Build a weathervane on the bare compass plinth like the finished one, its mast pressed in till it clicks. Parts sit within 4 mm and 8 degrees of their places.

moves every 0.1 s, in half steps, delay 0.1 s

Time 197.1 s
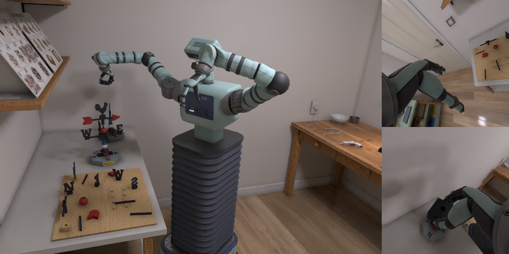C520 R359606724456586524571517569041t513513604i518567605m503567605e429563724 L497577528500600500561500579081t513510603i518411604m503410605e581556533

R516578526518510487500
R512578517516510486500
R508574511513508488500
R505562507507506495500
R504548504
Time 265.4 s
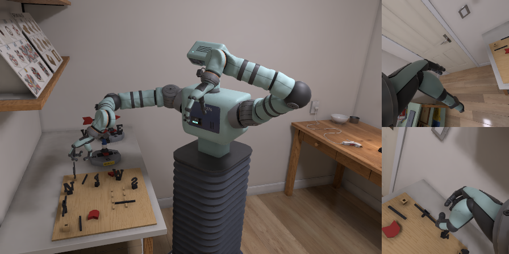C520 R385643522497599484407492464010t514523591i515555592m505536562e398604613 L501577486500600500562500579081t513510603i518411604m503410605e586557491

hold
hold
hold
hold
hold
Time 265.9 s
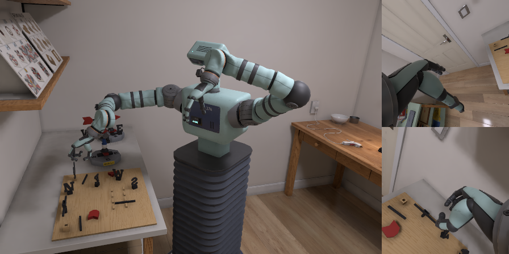C520 R385644522497599484407492464010t514523591i515555592m505536562e398604612 L501577485500600500562500579081t513510603i518411604m503410605e585557491

R504498502
R504508488496500498500
R505522473496500496500
R507542454493500492500
R507558441490502488500
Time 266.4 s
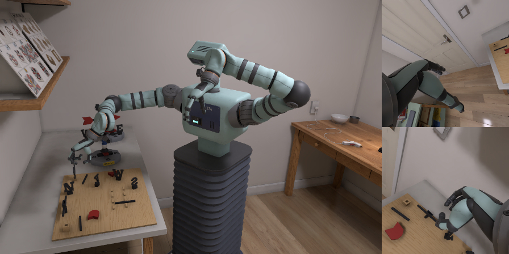C520 R386647517500598482407493464010t514523591i515555592m505536562e399606610 L501577486500600500562500579081t513510603i518411604m503410605e585557491

R509570437488502487500
R509576442488500489500
R510582449488500492500
R511586456492500494500
R509586464495500497500
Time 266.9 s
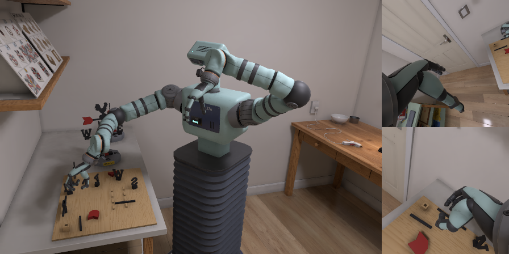C520 R388671500510596473406500465010t514523591i515556592m505536562e408621595 L501577486500600500562500579081t513510603i518411604m503410605e585557491

R507586472e538536461
R507574481497498501500
R505558489
R504546496
R504534500
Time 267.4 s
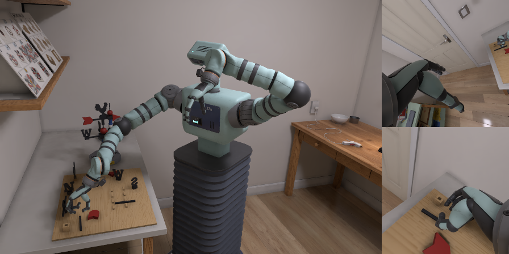C520 R390690494511595471407500464010t514523591i515555592m505536562e416629587 L501577486500600500562500579081t513510603i518411604m503410605e585557491

R502516501
hold
R501496503
hold
R501498503
R501510503
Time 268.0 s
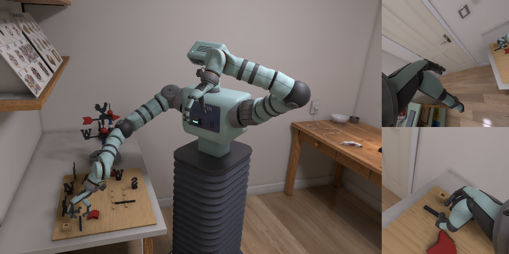C520 R390693494511595471407500464010t514523591i515555592m505536562e417630587 L501577486500600500562500579081t513510603i518411604m503410605e585557491

R501520503
R501526503
R502526501
R501524503
R501520503
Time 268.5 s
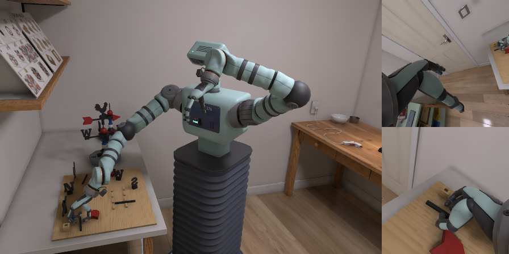C520 R390699494511595471407500464010t514523591i515555592m505536562e420633585 L501577486500600500562500579081t513510603i518411604m503410605e585557491

R501510503
hold
L499498502
Ri499500500
Rt501502500i500497500
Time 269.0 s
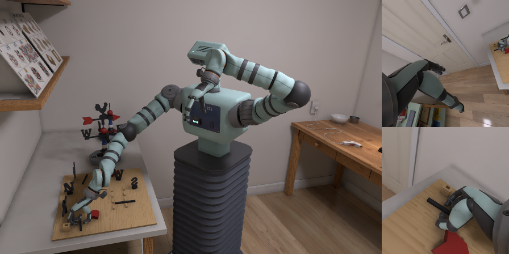C520 R390701494511595471407500464010t514524590i515556591m505536562e422634584 L501577486500600500562500579081t513510603i518411604m503410605e585557491

Rt500504500i500495500
hold
Ri501496501
Rt500502501i501496501
Ri501495500
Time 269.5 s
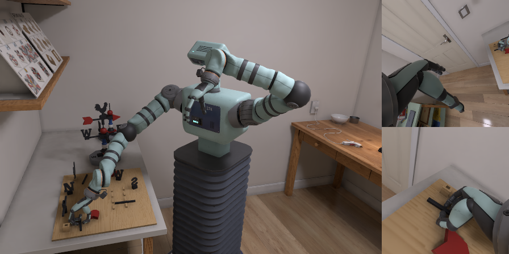C520 R390701494511595471407500464004t515527590i515550592m505536562e422634584 L501577486500600500562500579081t513510603i518411604m503410605e585557491

Rt500502500i500495500
Rt500503500i500495500
Rt500499500i499500500
Rt500501499i500498498m500500499
Rt500503498i501496497m500500497
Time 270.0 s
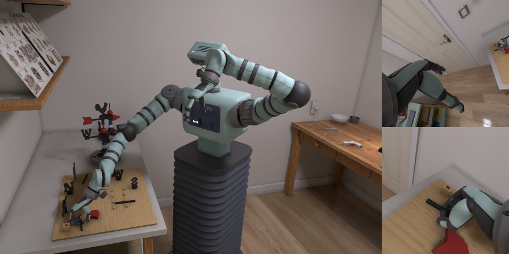C520 R390701494511595471407500464001t515528590i516546592m505536562e422634584 L501577486500600500562500579081t513510603i518411604m503410605e585557491

Rt500505498i501495497
Rm500500497
Rt500506499i501495498m500500497
hold
Rm500500497
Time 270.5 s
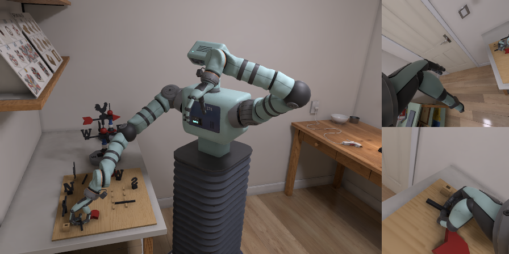C520 R390702494511595471407500464000t515529589i516545591m506537558e422634584 L501577486500600500562500579081t513510603i518411604m503410605e585557491

hold
hold
R500484504m500500498
R500464504
R501442512t500503499i500496498m500500498e466476523
R500426522t500501500i500498499m500501499
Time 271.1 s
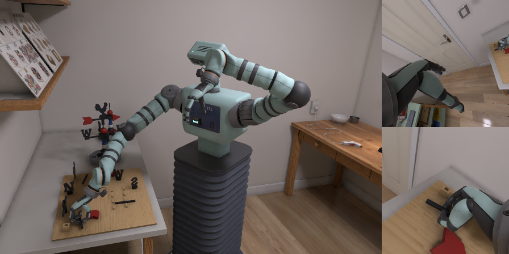C520 R390697494511595471407500464000t514529590i516545592m506537554e417631587 L501577486500600500562500579081t513510603i518411604m503410605e585557491

R497420541501502498500i500497498m500501500
R495420558503506499500t501502499
R494430573504508500500t501504498i501496498
R492440581506510501500e459468567
R493454584506510501500t501505498i501495498m500500499
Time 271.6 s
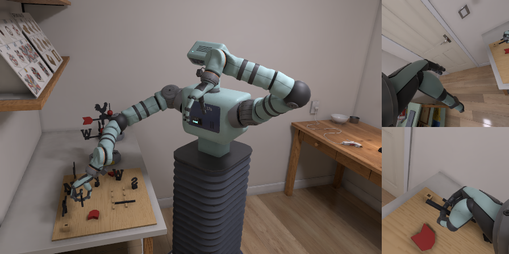C520 R389679506509596472405500468000t515529590i516545591m506537554e407625601 L501577486500600500562500579081t513510603i518411604m503410605e585557491

R493464580507510499500i501494497
R493474562505508498500
R495482545503506499500t500507498i501494497
R499490524
Rt500505498i501495497
